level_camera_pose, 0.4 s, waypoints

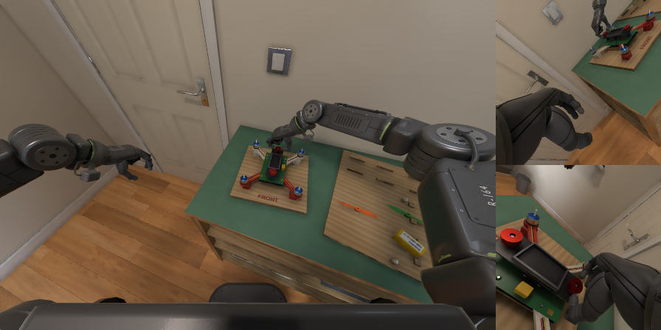R 122 465 472, 2 100 -1, -94 2 33, 19, tips 13 18 90, 14 61 92, 5 36 62, -8 34 55, -18 33 50. L -315 387 299, 0 100 0, -50 0 -87, 32, tips 13 -17 104, 20 -62 105, 5 -62 105, -8 -34 55, -18 -32 50. Base. Head 0 50. Camera 560, 0 77 64, 100 0 0
R530616368502600499406502533019t500500500i500500500m500500500r500500500l500500500 L421597325500600500450500413032t500500500i500500500m500500500r500500500l500500500 B500500500 E500500

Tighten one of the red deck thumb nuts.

R529616368500600500402500482019r500500501l500500499 Ll500500499
